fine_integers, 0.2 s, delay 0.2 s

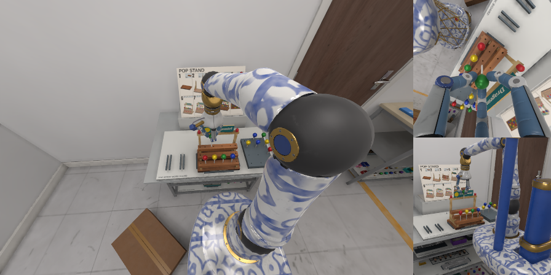R 419 95 267, 1 -1 -100, 100 7 1, 22, tips 0 -19 146, 16 9 146, -17 10 146. Base. Camera 16 146 738, 64 -4 -77, -7 -100 0
41920,9540,26652,21284,22869,-31,2157,0,-1858,14570,1566,857,14571,-1742,965,14582,0,0,0

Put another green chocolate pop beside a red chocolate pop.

43141,12538,19014,21999,22119,36,695,0,-974,14245,309,166,13957,-551,295,13991,9,-3,0
